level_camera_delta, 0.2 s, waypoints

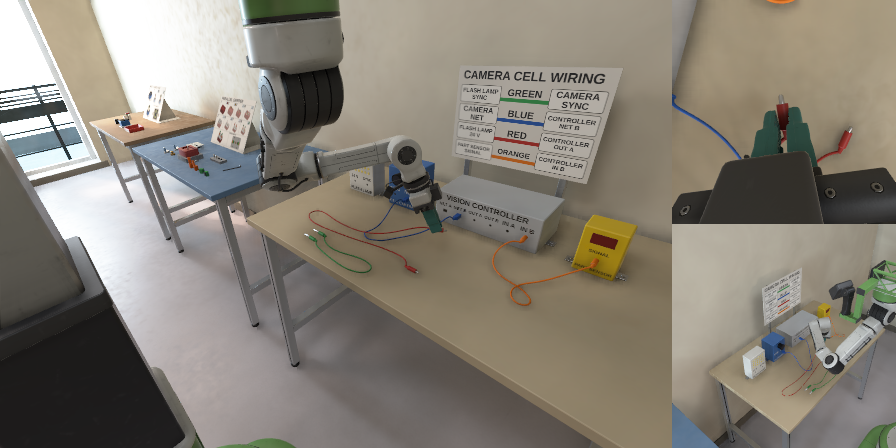R 231 493 792, 38 92 -11, -28 0 -96, 11. Base. Camera 595, -4 51 86, 100 8 0

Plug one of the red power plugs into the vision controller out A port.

R515494509500481500489
